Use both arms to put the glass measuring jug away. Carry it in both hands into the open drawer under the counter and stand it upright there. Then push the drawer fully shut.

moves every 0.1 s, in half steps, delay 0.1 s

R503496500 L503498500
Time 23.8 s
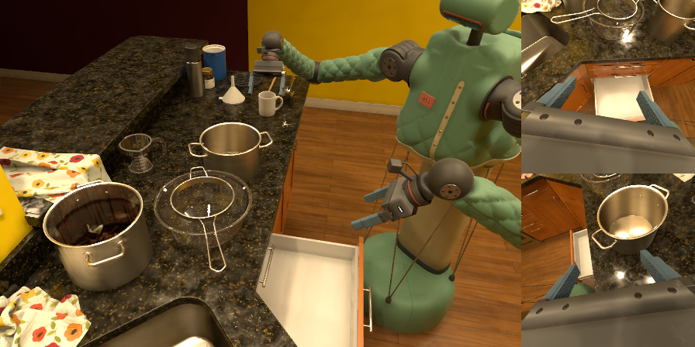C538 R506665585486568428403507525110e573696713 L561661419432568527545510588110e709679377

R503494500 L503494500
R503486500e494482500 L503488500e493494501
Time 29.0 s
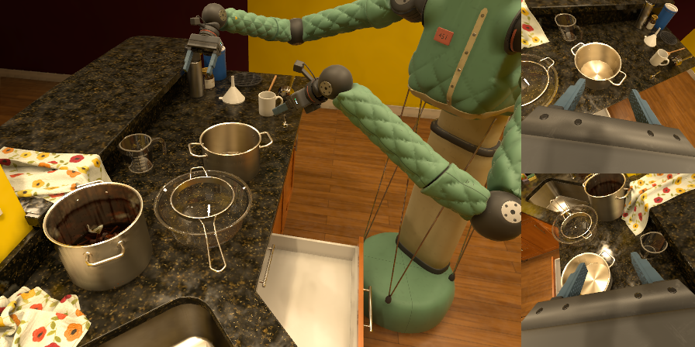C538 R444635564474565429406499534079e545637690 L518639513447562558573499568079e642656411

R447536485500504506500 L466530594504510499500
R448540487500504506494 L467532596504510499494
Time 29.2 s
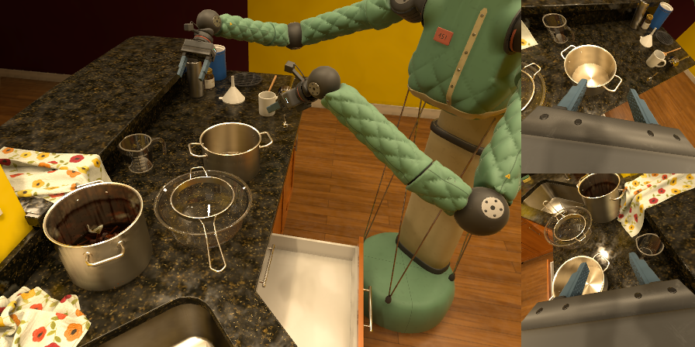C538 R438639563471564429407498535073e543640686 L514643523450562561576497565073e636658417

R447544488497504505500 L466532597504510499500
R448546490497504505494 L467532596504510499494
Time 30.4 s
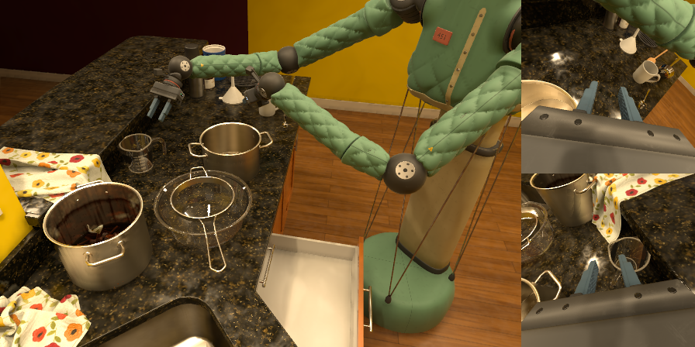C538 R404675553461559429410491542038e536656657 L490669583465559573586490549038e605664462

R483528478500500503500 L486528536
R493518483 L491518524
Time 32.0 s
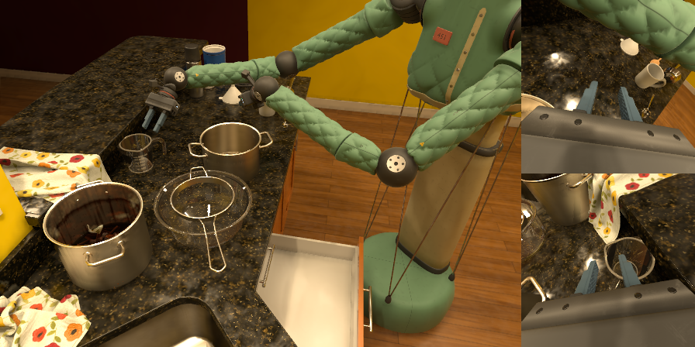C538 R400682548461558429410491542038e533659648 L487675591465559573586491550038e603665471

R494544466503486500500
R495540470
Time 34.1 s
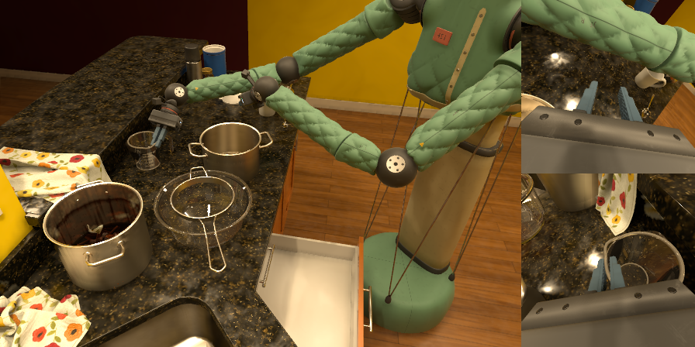C538 R405697546468559426406490533008e535663644 L487675591465559573586491550038e603665472

R578496570500502500500
R581496570
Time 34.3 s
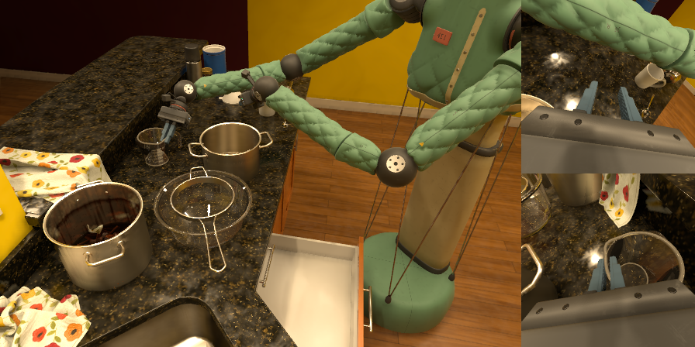C538 R413697553468559426406490533008e540664654 L487675591465559573586491550038e603665472

R582496572501504499500
R581496570501506499500
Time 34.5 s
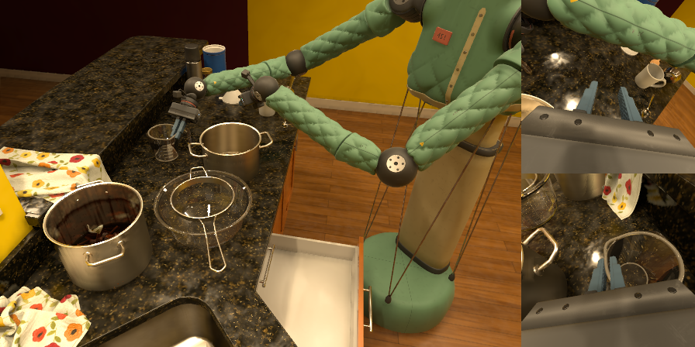C538 R421697560467559426407490534008e546664666 L487675591465559572586491550038e603665471

R582496572500506500500
R582496569499506499500
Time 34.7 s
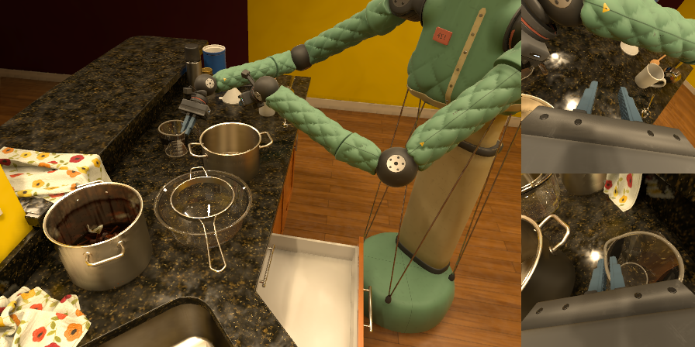C538 R429697567465559427407490536008e552662677 L487675591465559573586491550038e603665471

R585498572501508499500
R584498570501508499500
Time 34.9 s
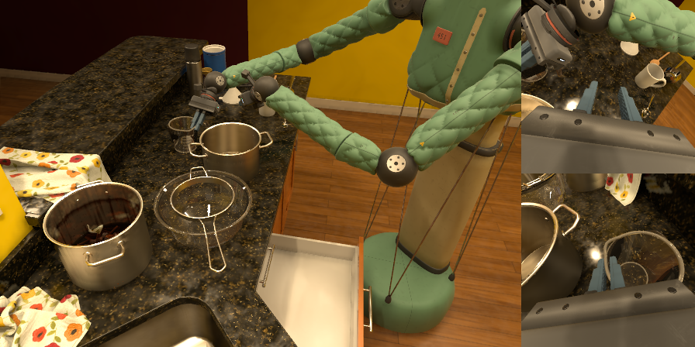C538 R438696575463559428408490538008e558658688 L487675591465559573586491550038e603665471

R584498570500508500500
R584498567499508499500
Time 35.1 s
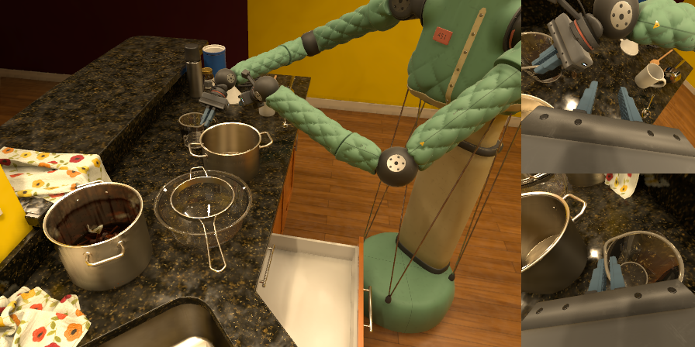C538 R446696582461559429409490541008e565653699 L487675591465559573586491550038e603665471

R588498563501510499500
R593498554501510499500
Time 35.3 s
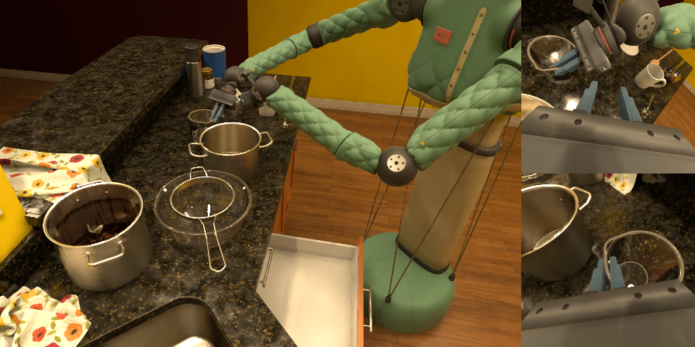C538 R455696589459558430411490544008e571646708 L487675591465559573586491550038e603665471

R598498541500508497500
R604498533499506499500
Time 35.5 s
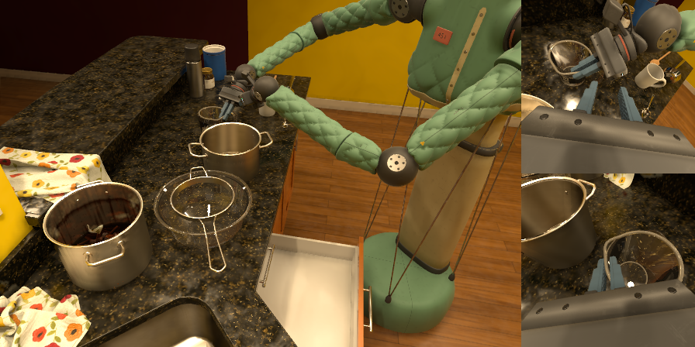C538 R464696594456559432412489547008e577639716 L487675591465559573586491550038e603665471

R605498525499506499500
R604498518499506499500
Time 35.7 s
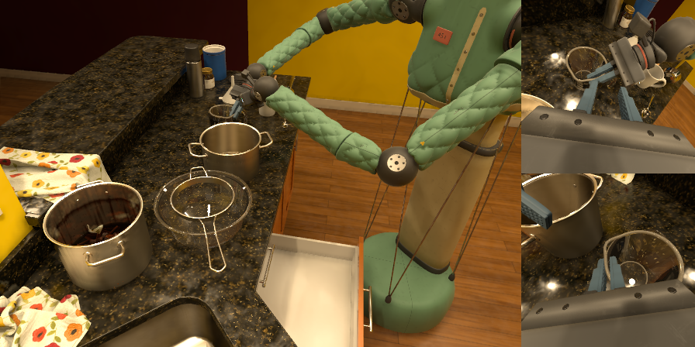C538 R475696598455559433413489549008e584634722 L487675591465559573586491550038e603665471

R596498512499506499500
R580498506499504499500
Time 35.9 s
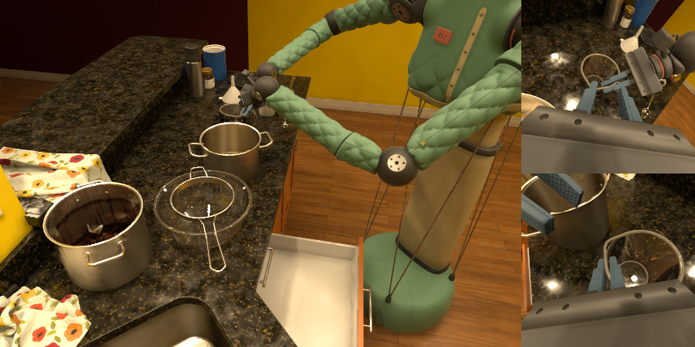C538 R485696600454559434414490551008e594637725 L487675591465559573586491550038e603665471

R562498501500502500500
R545498500 L501498499
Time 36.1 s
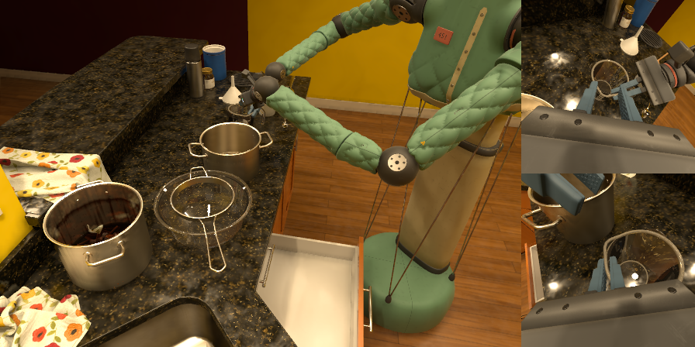C538 R493696601453559435415490552008e604641726 L487675591465559573586491550038e603665471

R528498499
R514498498499500499500
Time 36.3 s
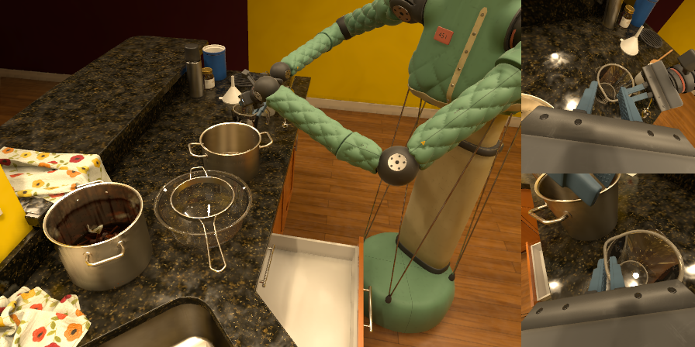C538 R497696601453559435415490552008e609643727 L487675591465559573586491550038e603665472

hold
R504498499
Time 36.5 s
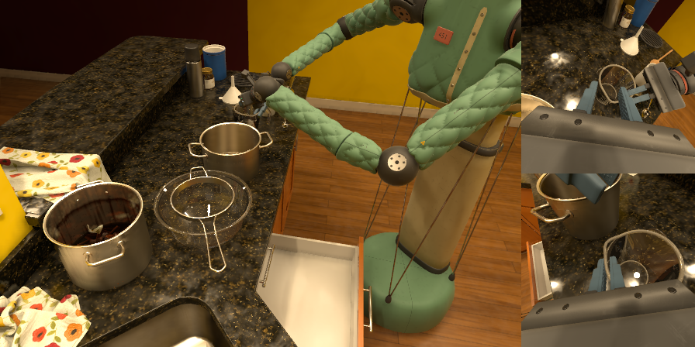C538 R497696601453559435415490552008e610643727 L487675591465559573586491550038e603665472

hold
L501500504500498500500
L495508512500494500500
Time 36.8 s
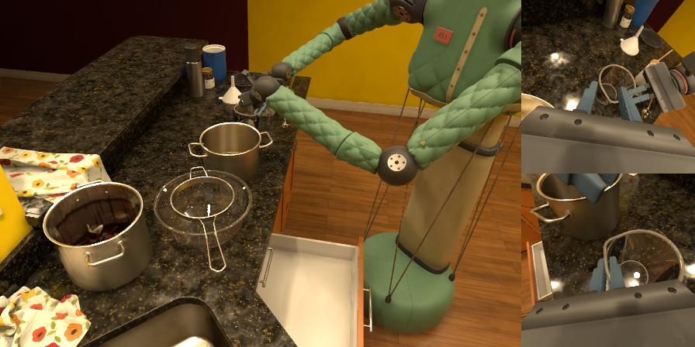C538 R497696601453559435415490552008e610643727 L487675591465559573586491550038e603665472

L486518520500490503500e495508539
L479526524497486505500e496512546
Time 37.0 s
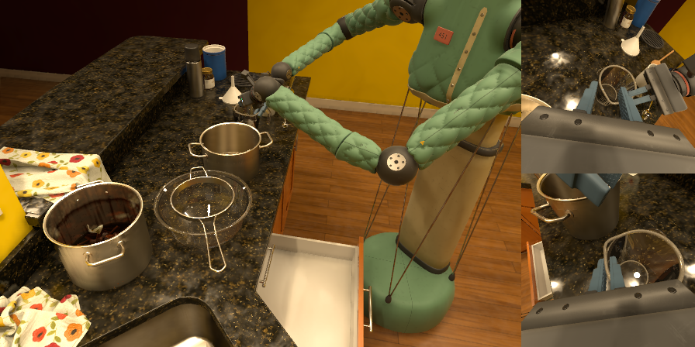C538 R497696601453559435415490552008e610643727 L486676592464559572585490551038e602666473

L476532530497482505500e494512551
L474534531497480505500
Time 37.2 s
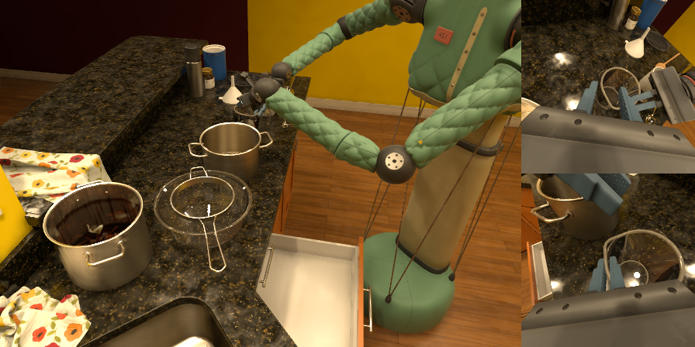C538 R497696601453559435415490552008e610643727 L483679595459559570583492555038e603667477

L476540527498482504500
L479540527
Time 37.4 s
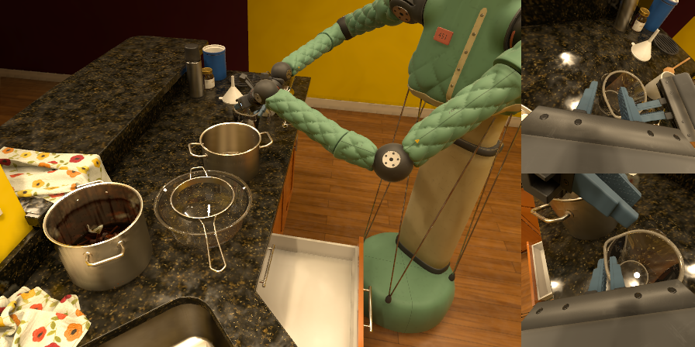C538 R497696601453559435415490552008e610643727 L480684598453559566579494561038e602669481

L483538520499496501500
L490532516
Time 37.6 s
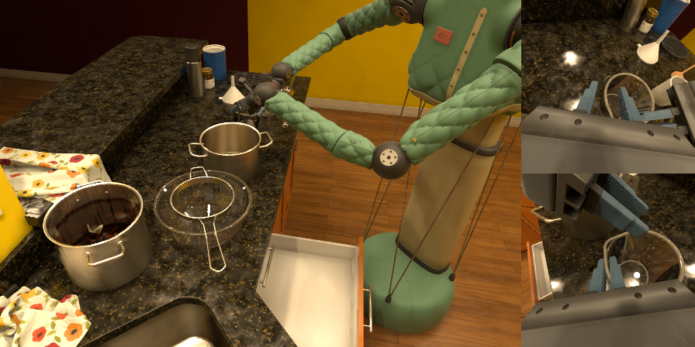C538 R497696601453559435415490552008e610643727 L477688601450559564576495564038e602670486

L494524511
L495518507
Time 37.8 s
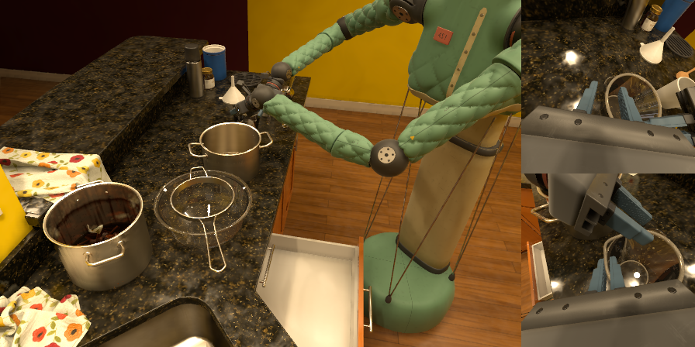C538 R497696601453559435415490552008e610643727 L476692603450559563576495565038e602670488

L497512505
hold
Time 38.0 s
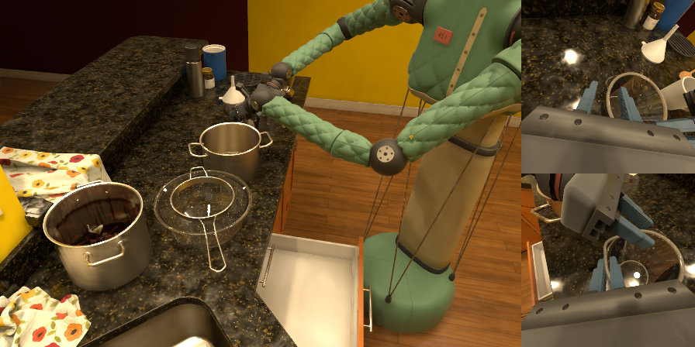C538 R497696601453559435415490552008e610643727 L475695604450559563576495565038e602670490

hold
L504494499500500500462
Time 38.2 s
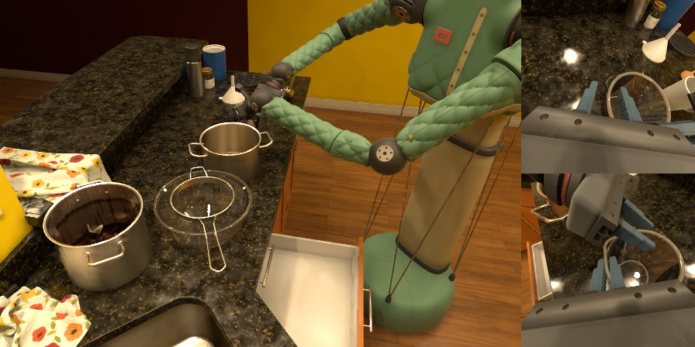C538 R497696601453559435415490552008e610643727 L474696605450559563576496565038e602670491

hold
hold
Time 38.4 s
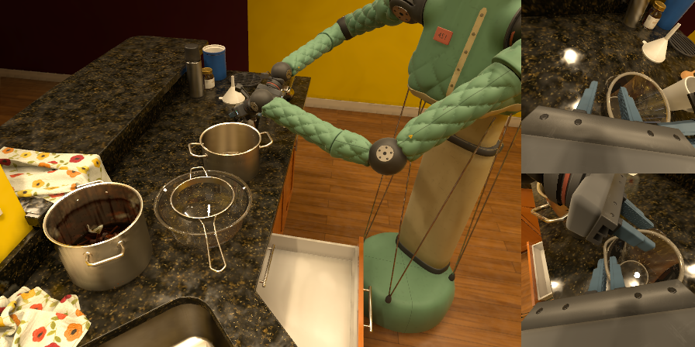C538 R497696601453559435415490552008e610644727 L475696605450559563576495565038e602670491

hold
hold
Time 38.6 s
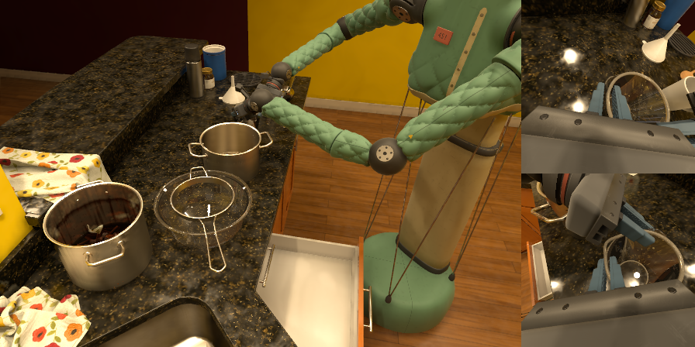C538 R497696601453559435415490552008e610643727 L475696605450559563576495565009e602670491

hold
hold
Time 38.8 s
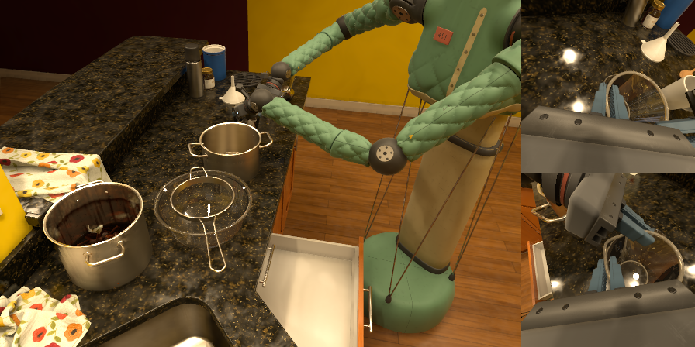C538 R497696601453559435415490551008e609643727 L475696605450559564577495564009e602670491

hold
R506482498 L502478496
R506464495 L502460493
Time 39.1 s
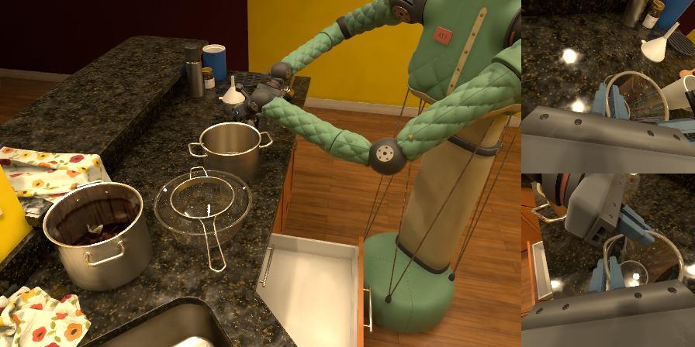C538 R497696601453559434415490551008e609643727 L475696605450559564577495564009e602670491

R509442486e492494499 L505438485
R514430477e483492499 L509426474503498500500
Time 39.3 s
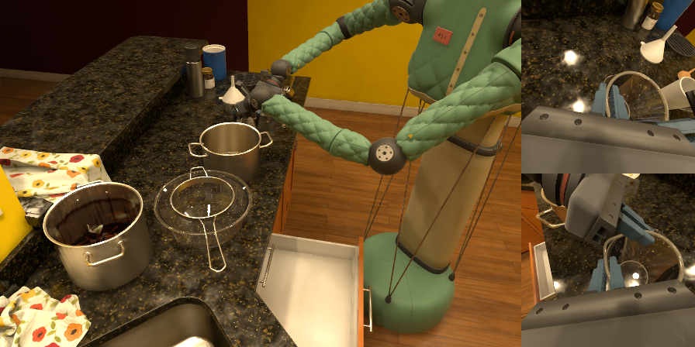C538 R497692600453559434415490552008e609643727 L475692604450560563577496564009e601669489

R520418459501500499500e469492495 L514414456503496500500
R525414446501496499500e456490493 L516412440503492500500
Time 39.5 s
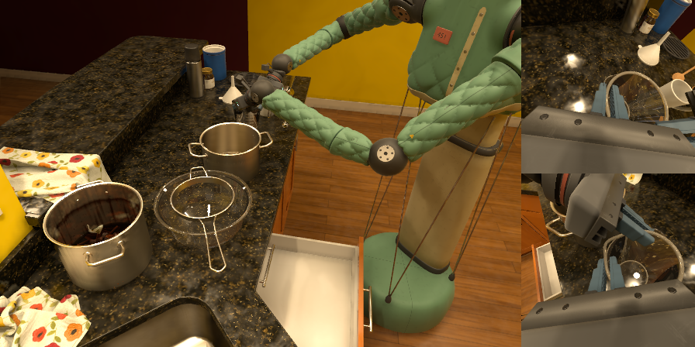C538 R498685597453559435415490552008e609642727 L476684601450560563576495564009e601668486

R527412436500496500500e445486490 L520410429503492500500
R527418431500494500500 L522416425503490500500
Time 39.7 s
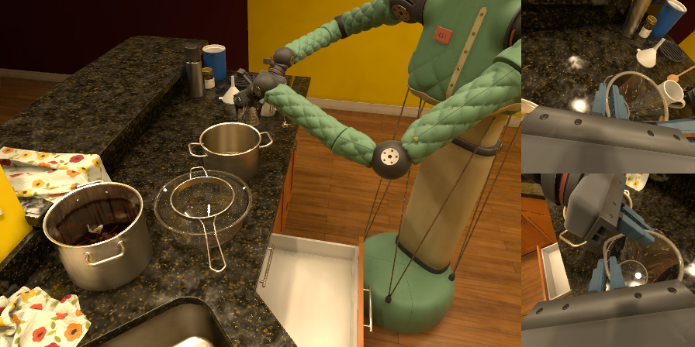C538 R501676591455560434414490550008e605642726 L478675594449560562575495566009e601666480

R530422425500494500500 L523420418504490499500
R532424424500494497500 L526424415506490500500
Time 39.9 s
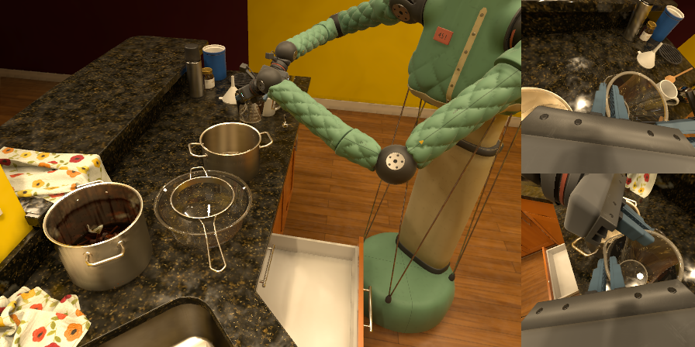C538 R503668583456561434413490548008e599640725 L481667586448560561573495568009e602665473

R533430423499492499500e414466478 L528430414506490500500
R533432423500492500500 L528432414504490502500
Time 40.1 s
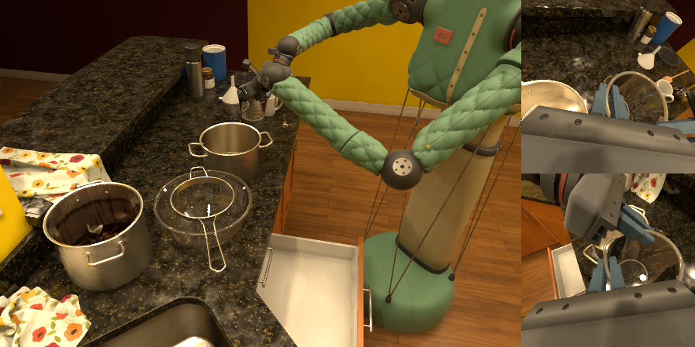C538 R506661575459562433411490545008e591639723 L484660577446559560571494570009e604664466

R530446431500494500500e418460477 L526444424504490502500
R528456441499494499500e425452478 L524456433503490500500
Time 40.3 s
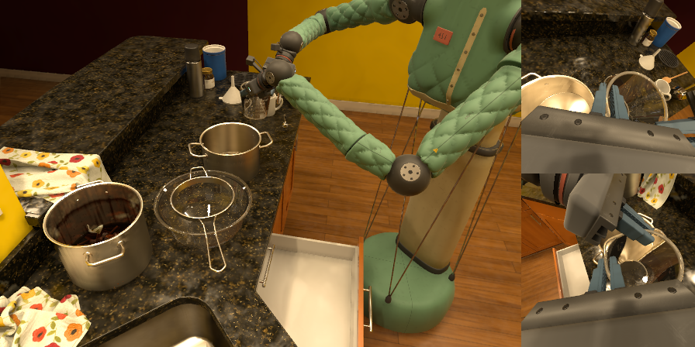C538 R509655567461562432410490542008e581634721 L486654568445559559569493572009e606664459

R526464448499494499500 L523464442503492500500
R529470448497494500500e459530459 L523470442503492500500
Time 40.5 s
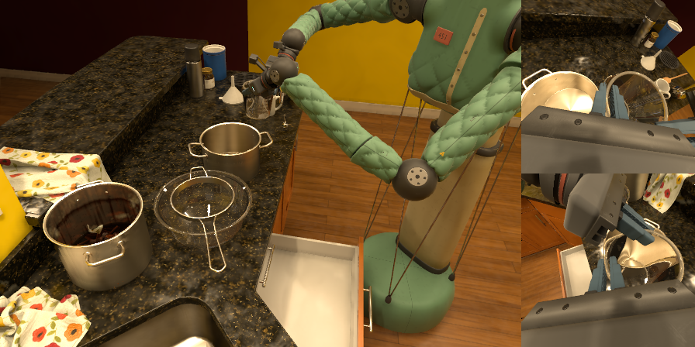C538 R511652561463562431409490540008e574629718 L489651562443559557567493574009e609663454

R530478444499494501500e475588442 L528478438504492502500
R532484442499496499500e482606431 L529484437506492500500
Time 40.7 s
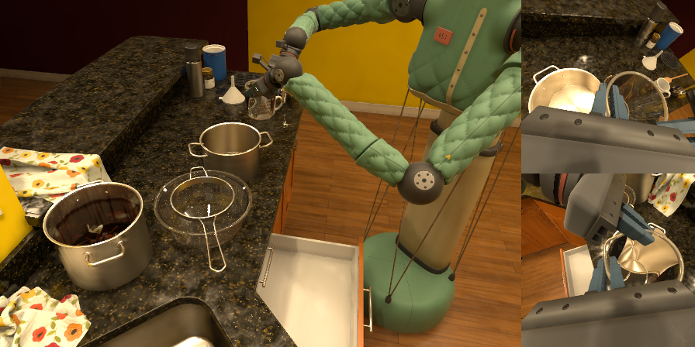C538 R513649556464563431408490538008e569630715 L491649556442559556566493575009e611663449

R540492433499494499500e475596426 L536492426506490500500
R546506422497492500500 L544506413504488502500
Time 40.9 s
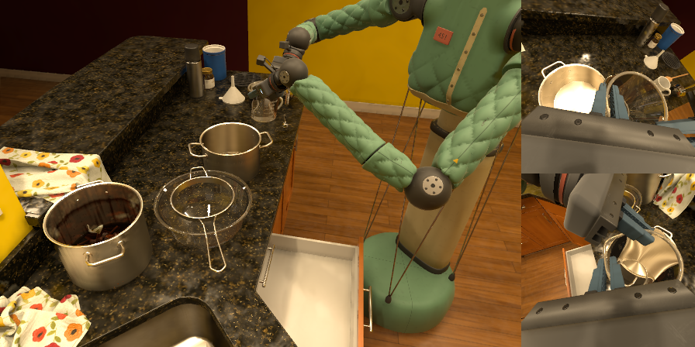C538 R517648550466564431407490536008e566641708 L494648549441559555564492576009e615663444

R552526420497490500500 L550524408504488502500
R554538423497490500500 L552538414506488500500
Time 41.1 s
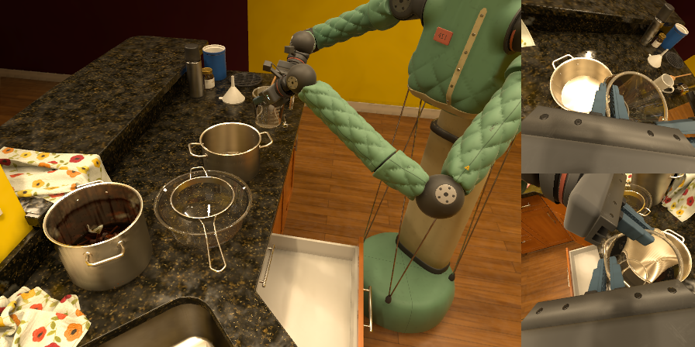C538 R521650541469564429406489532008e563650699 L499650540439559553561492579009e621665438

R555552433499490499500 L553552424506486500500
R553562439499490499500 L552562430504486502500
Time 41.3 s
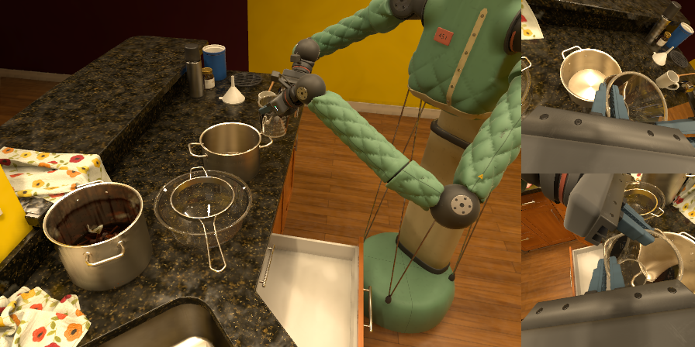C538 R527655533472564429405489528008e562658692 L504655531437559551558491581009e629669433

R550570448496490498500 L549568438503486503500
R550576453496490498500 L549576443504486502500
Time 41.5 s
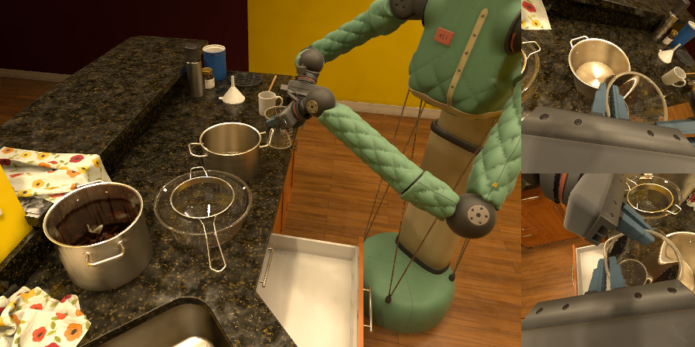C538 R532663527475564427404489524008e563666686 L509662524435559548554491584009e639673429

R549582456499490499500 L550582448504488502500
R546580459499492499500 L547578450504488502500
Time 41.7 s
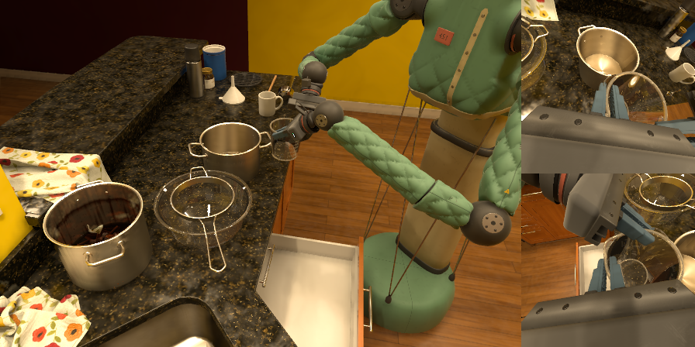C538 R537672522478564426403490520008e566672682 L514671518433558546550491586009e649677426

R546586462497490500500 L547584453503488500500
R543588464497490500500e531536481 L547588456503488500500
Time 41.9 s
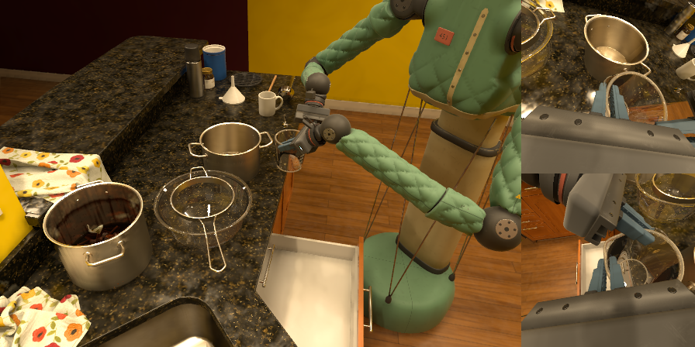C538 R541681517481564425402490516008e570677679 L519680513431558543547491588009e658681425

R543588467499492499500e528532480 L544588459504488502500
R542588469499492499500 L543588462504488502500
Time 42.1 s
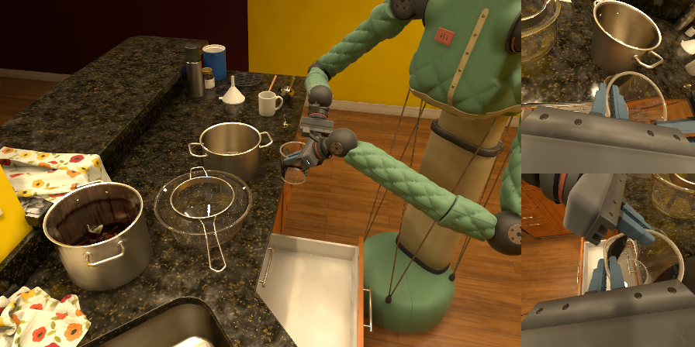C538 R546690514484564424401490512008e573681677 L524690508429558540544491590009e667685424

R541590471499492499500 L543590462503488500500
R541590471499492499500 L545590463503488500500
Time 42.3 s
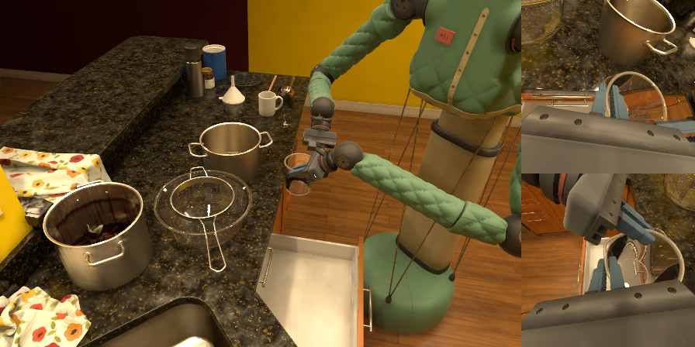C538 R550700511487564424401490509008e576684675 L528699504428558538540491591009e676688425

R541590471500492500500 L543590462501488501500
R540590470500494500500 L543590464501490501500
